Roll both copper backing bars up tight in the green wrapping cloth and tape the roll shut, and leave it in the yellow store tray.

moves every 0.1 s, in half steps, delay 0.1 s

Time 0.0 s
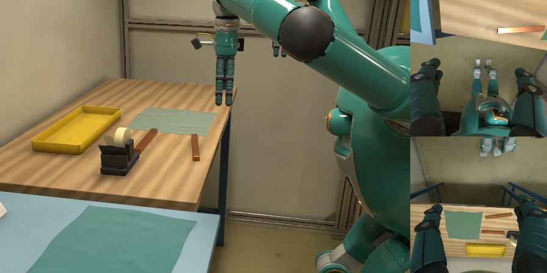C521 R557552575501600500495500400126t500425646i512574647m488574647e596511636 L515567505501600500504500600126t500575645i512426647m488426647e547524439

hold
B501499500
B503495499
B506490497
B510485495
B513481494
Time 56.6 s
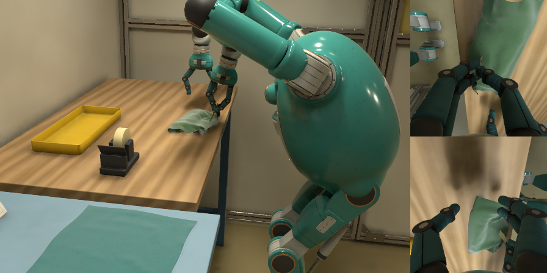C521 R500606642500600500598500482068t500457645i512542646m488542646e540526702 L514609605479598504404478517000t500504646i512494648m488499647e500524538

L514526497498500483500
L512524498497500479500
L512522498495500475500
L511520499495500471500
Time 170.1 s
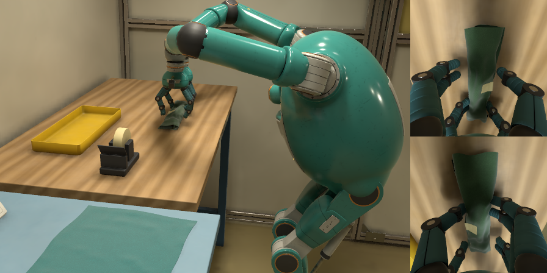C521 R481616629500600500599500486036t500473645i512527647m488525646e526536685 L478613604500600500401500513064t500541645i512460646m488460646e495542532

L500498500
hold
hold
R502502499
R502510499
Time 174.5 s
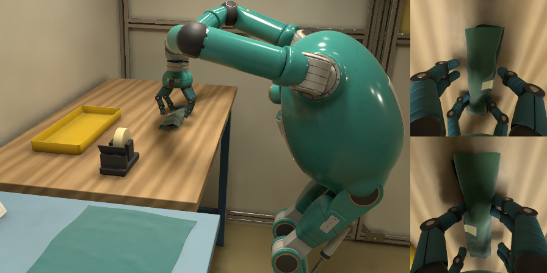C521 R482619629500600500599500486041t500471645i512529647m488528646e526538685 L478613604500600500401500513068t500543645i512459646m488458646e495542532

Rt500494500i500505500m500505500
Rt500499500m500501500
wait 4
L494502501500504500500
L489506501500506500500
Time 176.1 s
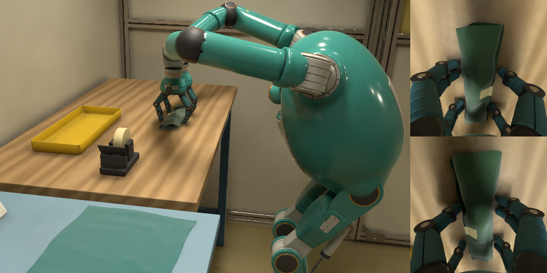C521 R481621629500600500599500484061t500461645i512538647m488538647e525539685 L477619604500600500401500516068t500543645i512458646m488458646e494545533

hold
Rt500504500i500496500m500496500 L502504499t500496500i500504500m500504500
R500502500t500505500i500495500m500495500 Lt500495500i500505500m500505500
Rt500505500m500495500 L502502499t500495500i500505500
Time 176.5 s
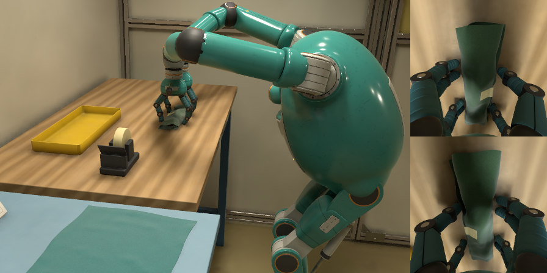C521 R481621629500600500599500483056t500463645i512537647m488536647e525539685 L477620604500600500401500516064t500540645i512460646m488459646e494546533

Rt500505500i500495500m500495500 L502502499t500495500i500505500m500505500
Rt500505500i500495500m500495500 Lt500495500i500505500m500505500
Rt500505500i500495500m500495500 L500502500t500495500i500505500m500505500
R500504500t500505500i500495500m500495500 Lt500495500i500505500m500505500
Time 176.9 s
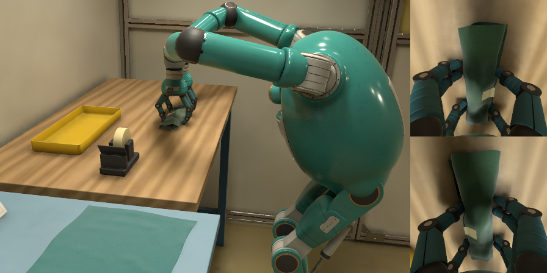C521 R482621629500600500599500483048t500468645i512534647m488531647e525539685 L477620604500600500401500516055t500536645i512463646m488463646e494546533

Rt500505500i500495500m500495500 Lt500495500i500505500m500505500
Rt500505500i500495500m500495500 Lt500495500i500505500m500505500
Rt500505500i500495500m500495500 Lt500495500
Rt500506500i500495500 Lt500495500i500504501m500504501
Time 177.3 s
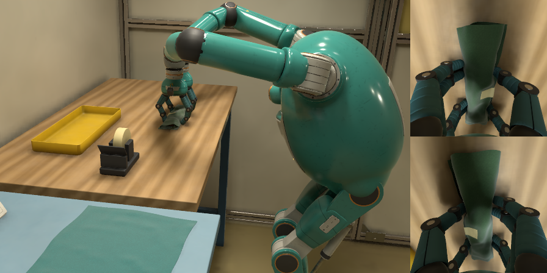C521 R482621629500600500599500483042t500471646i512530647m488529647e525539685 L477620604500600500401500516048t500532646i512468646m488467646e494545533

Rt500501500i500495500m500494500 Lt500495500i500504501m500504501
Lt500494499i500505500m500505500
Rt500501499i500494500m500499500 Lt500494500i500505500m500505500
R497504499i500494499 Lt500494500i500506500m500506500
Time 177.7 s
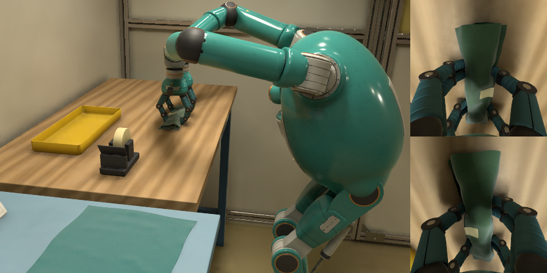C521 R482621629500600500599500483041t500470646i512528647m488528647e525539685 L478620604500600500401500516042t500530646i512471647m488470647e494545533

Rm500499499 Lt500499500i500505500
Rt500502499i500494499 Lt500499499i500506500m500506500
Li500507499m500506499
Rt500501500 Li500507499m500506499
Lt500498499m500506499
Rt500505499i500496499m500497500
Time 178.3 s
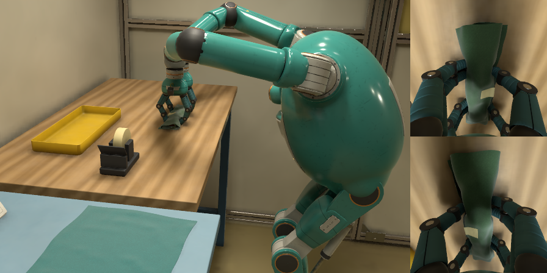C521 R482621629500600500599500483041t500469646i512527647m488528646e525539685 L478619604500600500401500516040t500531646i512474647m488474647e494545533

Rt500515496i500489497m500490498 Lt500499500m500505500
Rt500524491i500482494m500483495 Li500506500m500505500
Rt500527490i500479494m500480494 Lm500506500
R498498501 L497500499i500501499
R498494501 L496496500m500507499
R498490501 L496492500t500489497i500509497m500509497
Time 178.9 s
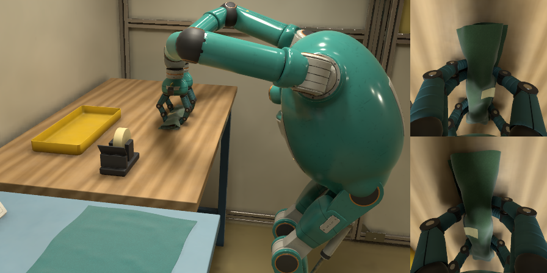C521 R482621629500600500599500483040t500471645i512527647m488527646e525539685 L478619604500600500401500516040t500532646i512475648m488475648e494545533

R500486500 L498490501t500480494i500516496m500516495
R502484499 L500488500t500472490i500522493m500522492
R502484499 L500486500
R502486499i500479493
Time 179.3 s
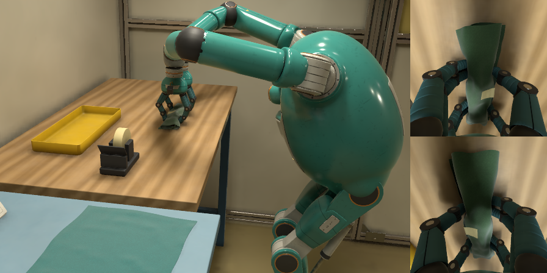C521 R481619629500600500599500483040t500471645i512527647m488527646e526537685 L477618604500600500401500516039t500531646i512475647m488475648e495544533

R500490500
hold
hold
hold
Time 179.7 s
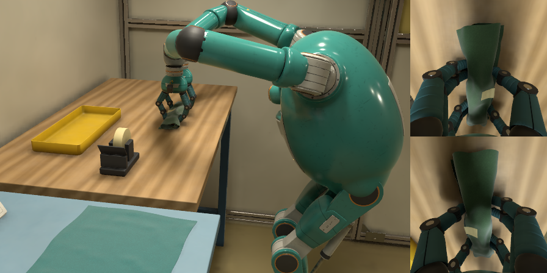C521 R481618629500600500599500483040t500471645i512527647m488527647e526537685 L477617604500600500401500516039t500531646i512475647m488475648e495544533

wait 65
R502490499 L500490500
R500484500 L500484500
R497478499 L496478500
R494478501 L494478501
R491476500 L490476503
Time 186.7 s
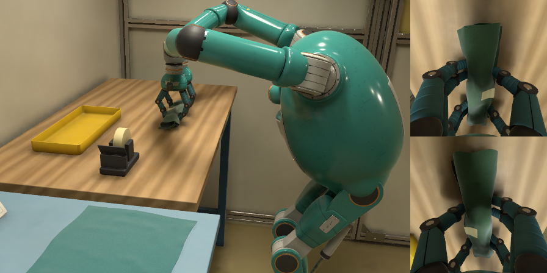C521 R481616629500600500599500483040t500471645i512527647m488527647e526536685 L477615604500600500401500517039t500531646i512475647m488475648e495543533

R489478501 L490478503
L494484501
R499492498 L498492501
hold
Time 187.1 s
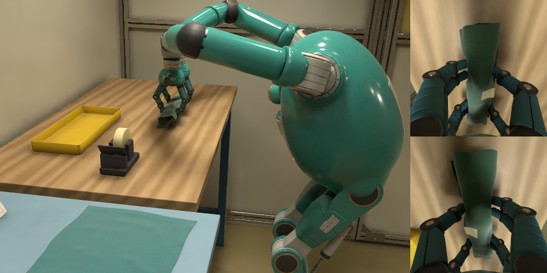C521 R479612630500600500599500483040t500471645i512527647m488527646e526535685 L475611604500600500401500516039t500531646i512475647m488475648e495542533

hold
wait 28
R496484500 L494484501
R488472502 L486472503
R481466504 L480466504
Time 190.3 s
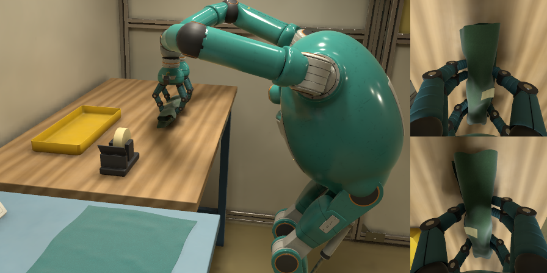C521 R478611630500600500599500483040t500471645i512527647m488527646e526535684 L474610604500600500401500517039t500531646i512475647m488475648e495542533

R475470505 L473470506
R466472505 L463472507500502500500
R458474507500500500500 L454474507
R456476506500502500500 L452474508
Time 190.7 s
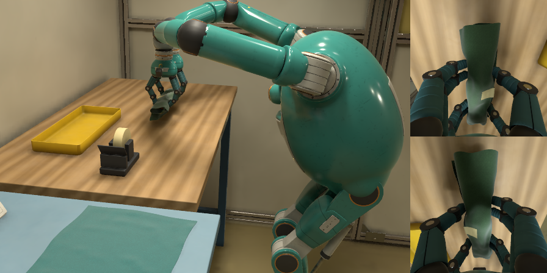C521 R472605631500600500599500483040t500471645i512527647m488527646e526534682 L467604606501600500402501518039t500531646i512475647m488475648e496540536

R458476507 L456476506
R475484505 L472484504
L491492500499500503500
hold
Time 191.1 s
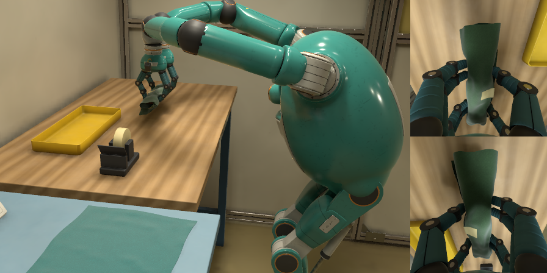C521 R464601632500600500598500482040t500470645i512527647m488527646e523535678 L460600607501600500402501518039t500531646i512475647m488475648e496541542

R503496501
hold
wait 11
B501501500
B502502500
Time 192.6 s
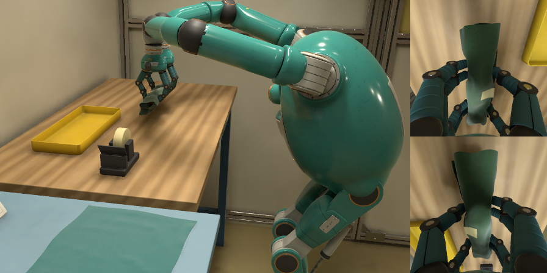C521 R464601632500600500598500482040t500471645i512527647m488527646e523535678 L460600607500600500402500518039t500531646i512475647m488475648e496541542

B502504500
B503504500
B503505500
B504505500
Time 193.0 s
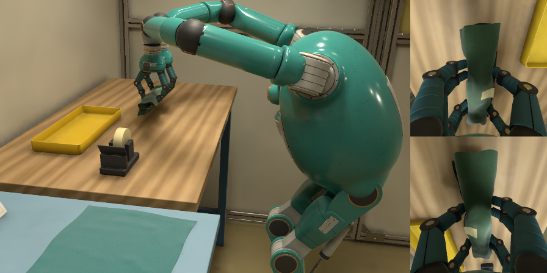C521 R463601631500600500598500482040t500471645i512527647m488527646e522535676 L458600606500600500402500518039t500531646i512475647m488475648e494541540

B504506500
B505507500
B505507500
B506508500
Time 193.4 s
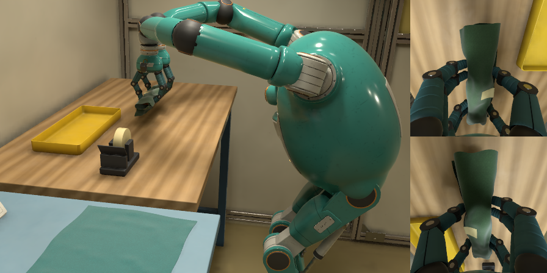C521 R461601629500600500598500482040t500471645i512527647m488527646e520535675 L456600604500600500402500518039t500531646i512475647m488475648e492541538

B506508500
B506508500
B506508500
B507509500
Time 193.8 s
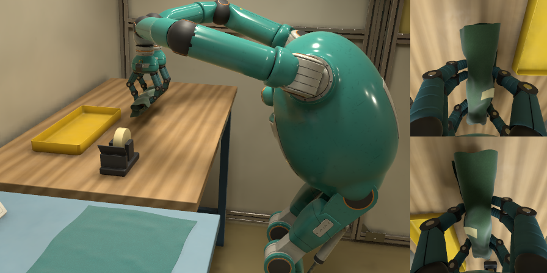C521 R457602626500600500598500482040t500471645i512527647m488527646e517535672 L453600601500600500402500518039t500531646i512475647m488475648e489541535

B507509500
B506509500
B506509500
B506508499
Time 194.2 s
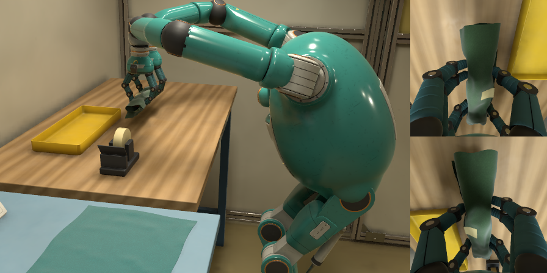C521 R454602622500600500598500482040t500471645i512527647m488527646e513535668 L449600597500600500402500518039t500531646i512475647m488475648e485541531

B506508499
B506508500
B505507500
R502496499 B505506500
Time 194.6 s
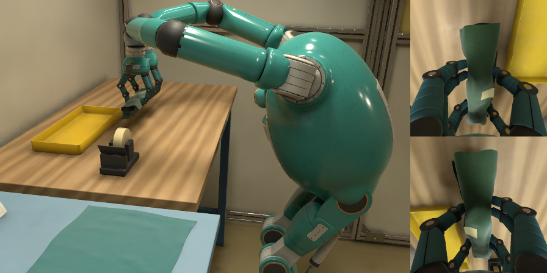C521 R450602619500600500598500482040t500471645i512527647m488527646e510535665 L446600594500600500402500519039t500531646i512475647m488475648e482541529

B504506500
B504505500
B503505500
B503504500
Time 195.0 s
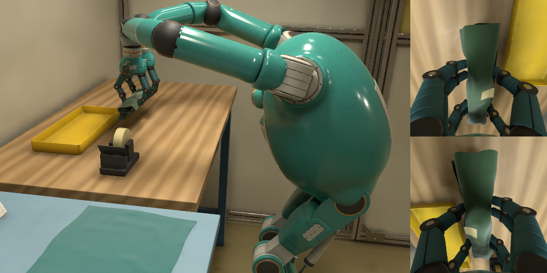C521 R448602618500600500598500482040t500471645i512527647m488527646e508535663 L444600592500600500402500519039t500531646i512475647m488475648e480541527

B502503500
hold
B501501500
B501502500
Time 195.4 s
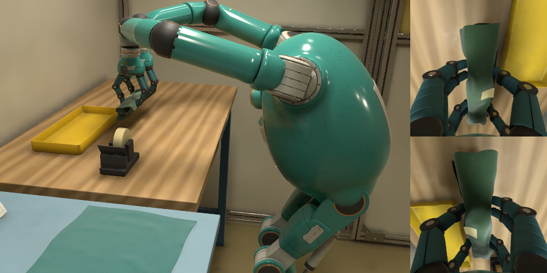C521 R448602617500600500598500482040t500471645i512527647m488527646e507535662 L443601592500600500402500518039t500531646i512475647m488475648e479541526

L500496500 B505507500
B511514500
B516522500
B520528500
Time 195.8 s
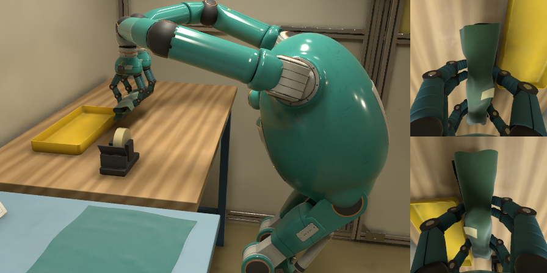C521 R445601614500600500598500482040t500471645i512527647m488527646e504535660 L440600589500600499402500519039t500531646i512475647m488475648e476541524

B522531500
B522530500
B520527499
B516521499
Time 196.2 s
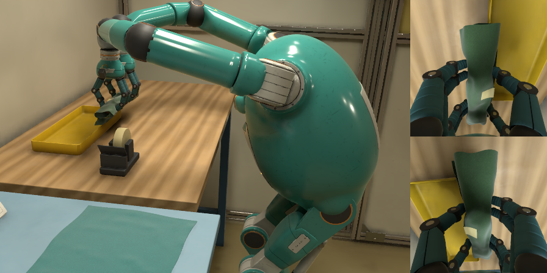C521 R431602601500600500598500482040t500471645i512527647m488527646e491535647 L427601576500600500402500519039t500531646i512475647m488475648e463541511

B510513500
hold
hold
hold
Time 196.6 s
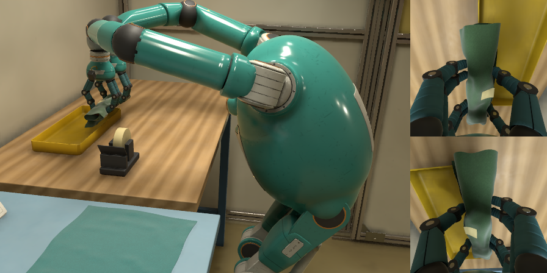C521 R428602598500600500598500482040t500471645i512527647m488527646e487535644 L424601573500600500402500519039t500531646i512475647m488475648e459541508

hold
hold
hold
hold
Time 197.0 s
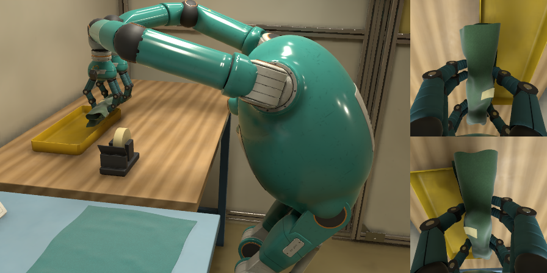C521 R428602599500600500598500482040t500471645i512527647m488527646e488535644 L424601574500600500402500519039t500531646i512475647m488475648e460541508

hold
hold
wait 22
R475496489 L475498489
R452498479500498500500 L451498477500498500500
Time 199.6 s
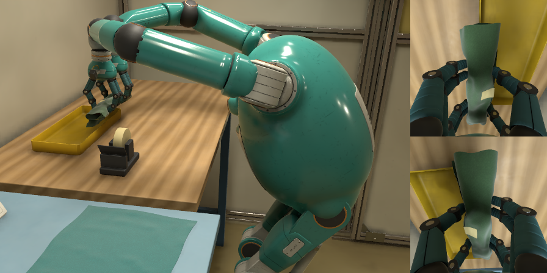C521 R428601599500600500598500482040t500471645i512527647m488527647e488535644 L424600574500600500402500519039t500531646i512475647m488475648e460541508

R439500472500496500500 L438500471500496500500
R440500474500496500500 L439500472500496500500
R446500477500496500500 L447498475499496503500
R453500481 L452500476499496503500
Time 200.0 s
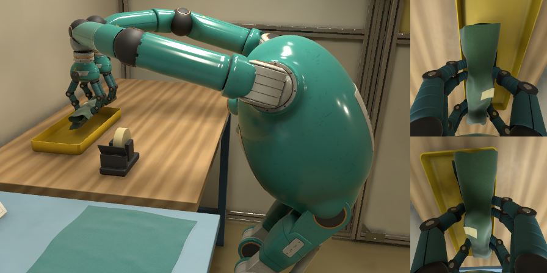C521 R415602593500600500599500484040t500470645i512527647m488527647e482541630 L411601568501600500401501517039t500531646i512475647m488475648e459544511

R462510482 L459510480
R473528488 L472528486
R485542494502498499500 L484542493
R497546499 L496546497
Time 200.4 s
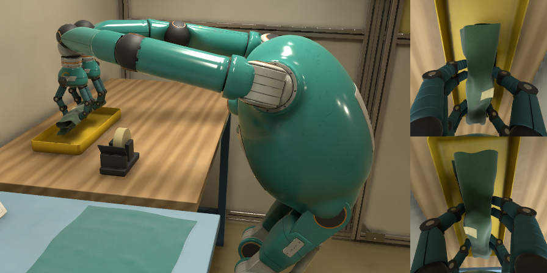C521 R407606590500600499599500484040t500470645i512527647m488527647e479550613 L404606565500600500401500516039t500531646i512475647m488475648e459548514

R506544499501498502500 L505542497
R512536500 L511536499501498502500
R513530499 L512530498
R509524500 L508524498
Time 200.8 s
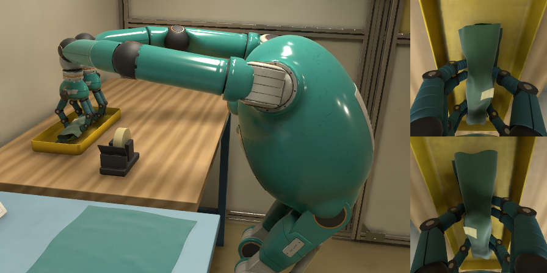C521 R408616590500600500599500485040t500470645i512527647m488527647e479554615 L405615565500600500401500515039t500531646i512475647m488475648e458552512

R505518502 L506516499
R504508503 L503506501
hold
hold
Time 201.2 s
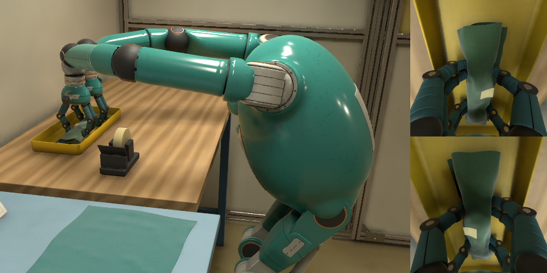C521 R409619589500600500599500485040t500470645i512527647m488526646e478555617 L405618564499600500401500515039t500531646i512475647m488475648e457554511

R503500501m500481494 L502504499m500522492
Rt500519494i500486496m500487496 Lt500480494i500515496m500515495
Rt500504498i500500499m500501499 Lt500495498i500499499m500500498
Rt500492500i500510500m500511500 Lt500507500i500488500m500488499
Rt500489500i500513500m500513500 Lt500510500i500486500m500486499
Rt500488501i500512500m500512501 Lt500512500i500486500m500486500
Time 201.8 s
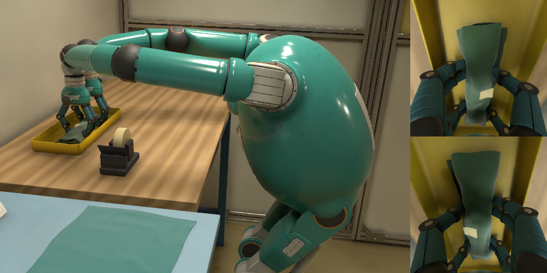C521 R409619590500600500599500485047t500468645i512531647m488531646e478555618 L405618564499600500401500515046t500533645i512470647m488470647e457554511

Rt500494500i500506500m500506500 Lt500506500i500493500m500493500
Rm500502500 Lt500501500m500498500
Rt500501500
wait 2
L501498502i500501500
R498498501 L500496500
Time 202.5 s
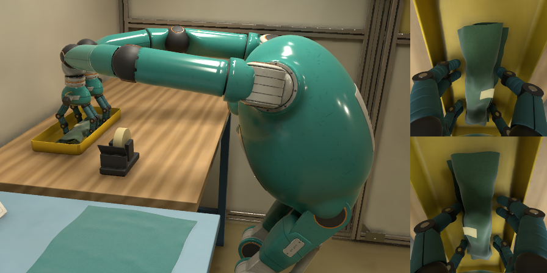C521 R409619590500600500599500485063t500460646i512539647m488539647e478555618 L405618564500600500401500515063t500540645i512461647m488460646e457554511

R498496501 L500496500
R500496500 L500496500
R502492499 L500492500
R500488500 L500488500
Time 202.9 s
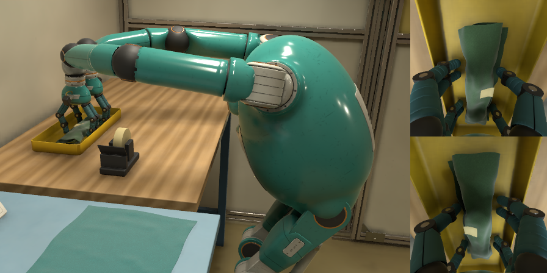C521 R409619590500600500599500485063t500460646i512539647m488539647e478555618 L405618564500600500401500515062t500540645i512461647m488460646e457554511

R500476500 L500476500
R500464500 L498464501
R500450500 L498450501
R502440499 L500442500
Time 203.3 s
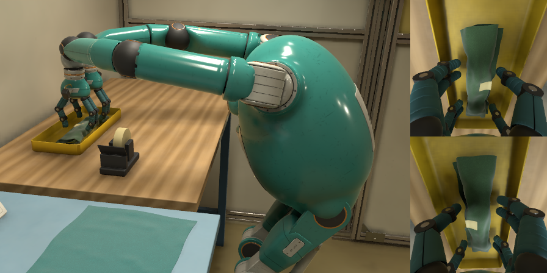C521 R409613590500600500599500485063t500460646i512539647m488539647e479552617 L405612564500600500401500515062t500540645i512461647m488460646e458551511

R504430500 L503430498
R508422502 L509422495
R526430506 L524430486
R546442509 L541444475
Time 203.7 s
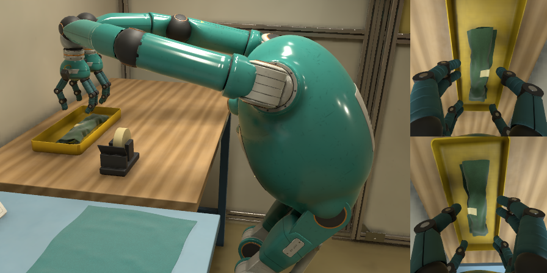C521 R412596590500600500599500485063t500460646i512539647m488539647e481542619 L408595563499600500401499515062t500540645i512461647m488460646e459542509

R564450512 L556452469
R580454512 L570456461
R589458516e541440585 L580458455501500497500e525460417
R595458518 L584458453
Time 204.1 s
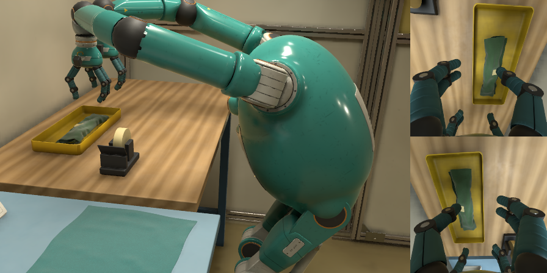C521 R425587592499600500599501485063t500460646i512539647m488539647e485533634 L420586556499600500401499515062t500540645i512461647m488460646e461536497

R577466514 L568466462
R539484508 L535484480
R508498502
hold
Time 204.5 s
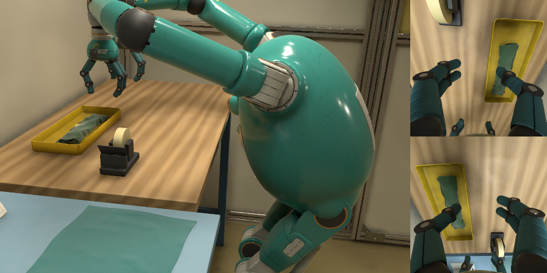C521 R438582595500600500599500485063t500460646i512539647m488539647e493525646 L431581549499600500401499515062t500540645i512461647m488460646e466530484

L498500501
hold
hold
hold
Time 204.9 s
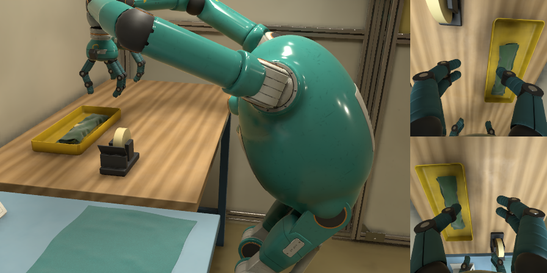C521 R438582595500600500599500485063t500460646i512539647m488539647e493525645 L431581549500600500401500515062t500540645i512461647m488460646e466530484

L501500502
hold
hold
hold
